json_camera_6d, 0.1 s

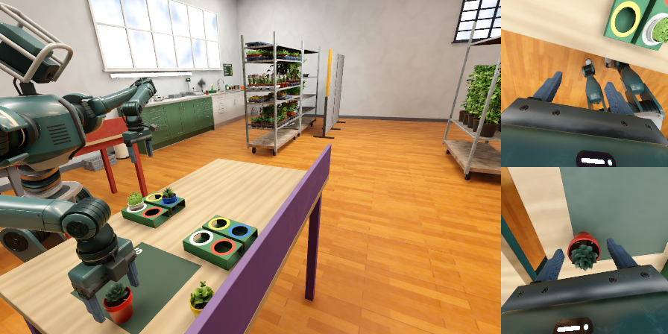R -292 287 526, 5 92 39, 37 -38 85, 80. L -483 -45 1067, 4 93 36, -44 34 -83, 80. Base. Camera 501, -4 -93 -36
{"right": {"position": [-0.292, 0.287, 0.526], "rotation": [-0.926, -0.098, 0.365, 0.374, -0.378, 0.847], "gripper": 0.080}, "left": {"position": [-0.483, -0.045, 1.067], "rotation": [0.896, 0.122, -0.427, -0.442, 0.339, -0.830], "gripper": 0.080}, "base": [0.000, 0.000, 0.000]}

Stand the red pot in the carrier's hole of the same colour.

{"right": {"position": [-0.292, 0.287, 0.526], "rotation": [-0.926, -0.098, 0.365, 0.374, -0.378, 0.847], "gripper": 0.051}, "left": {"position": [-0.483, -0.045, 1.067], "rotation": [0.896, 0.122, -0.427, -0.442, 0.339, -0.830], "gripper": 0.080}, "base": [0.000, 0.000, 0.000]}
